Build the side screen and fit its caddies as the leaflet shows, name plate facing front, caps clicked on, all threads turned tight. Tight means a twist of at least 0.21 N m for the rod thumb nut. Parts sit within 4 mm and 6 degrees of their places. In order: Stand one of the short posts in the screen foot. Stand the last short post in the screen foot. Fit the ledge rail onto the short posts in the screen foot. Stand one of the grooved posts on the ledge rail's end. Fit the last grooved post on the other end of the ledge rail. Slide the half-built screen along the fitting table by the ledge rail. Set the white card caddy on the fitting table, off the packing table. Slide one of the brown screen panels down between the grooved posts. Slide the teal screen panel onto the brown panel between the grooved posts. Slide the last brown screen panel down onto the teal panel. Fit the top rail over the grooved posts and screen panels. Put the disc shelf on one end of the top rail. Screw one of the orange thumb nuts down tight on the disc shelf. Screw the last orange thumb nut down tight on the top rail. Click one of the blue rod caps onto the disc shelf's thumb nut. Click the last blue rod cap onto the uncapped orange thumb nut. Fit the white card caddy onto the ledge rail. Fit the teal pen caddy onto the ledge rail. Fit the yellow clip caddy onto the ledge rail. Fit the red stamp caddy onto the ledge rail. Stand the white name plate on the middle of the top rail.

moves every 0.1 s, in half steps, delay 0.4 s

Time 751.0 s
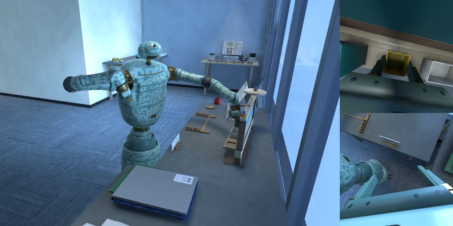C520 R455608566546588512526500403110e361577575 L629661624527595486457499410053e578597693

hold
L500502500500498500517
hold
hold
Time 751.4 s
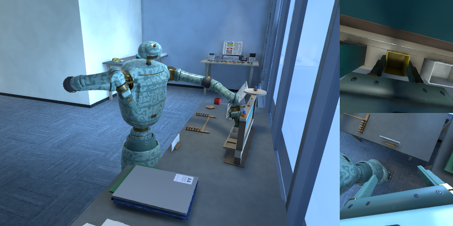C520 R455608566546588512526500403110e361577575 L629662624526595486457499410053e578597693

hold
hold
hold
L497490502
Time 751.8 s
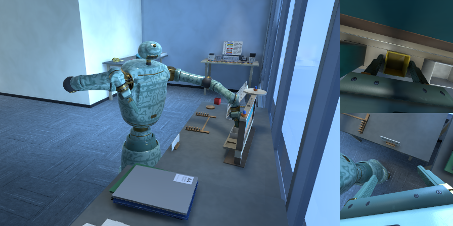C520 R455608566546588512526500403110e361577575 L629663624527595486457499410070e578597693

L495480504
L492462506
L486448508500500500505e509466523
L486430515499502498500
L487420522499504498504
L492412530500504500500
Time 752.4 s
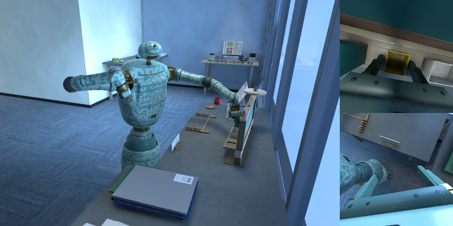C520 R455608566546588512526500403110e361577575 L629661625527595487457499409070e579596694

L498410538500506500500
L504412549499510498500
L509420560498512497500
L513436572498514497500
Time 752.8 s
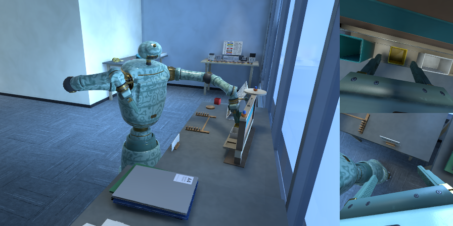C520 R455608566546588512526500403110e361577575 L626648628528595485456499410080e581589701

L516454583496516495500
L517474594496518495500
L517488601496518495500
L516496593496518495500
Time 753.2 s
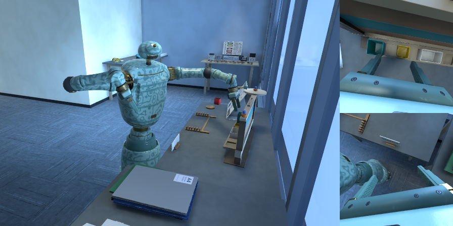C520 R455608566546588512526500403110e361577575 L627628639529594482449499414080e582581718

L512498578496516495500
L509498553498510497500
L505498534499506498500
L502500516
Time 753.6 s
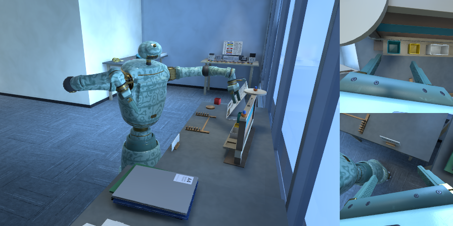C520 R455608566546588512526500403110e361577575 L630623659530592475439499421080e578582737

hold
hold
hold
hold
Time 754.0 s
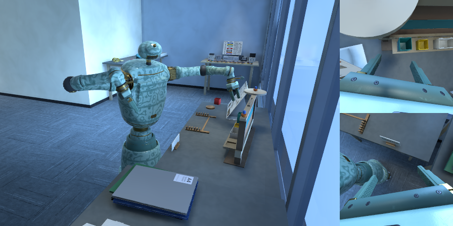C520 R455608566546588512526500403110e361577575 L632623669531591471433499426080e575583745

B499506508
B497516523
B494527539
B492536553
B490542563
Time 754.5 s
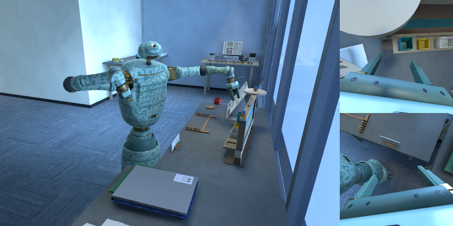C520 R455608566546588512526500403110e363577575 L632623670530591472433499426080e576583746

B489546569
B489547570
B490545567
B491539559
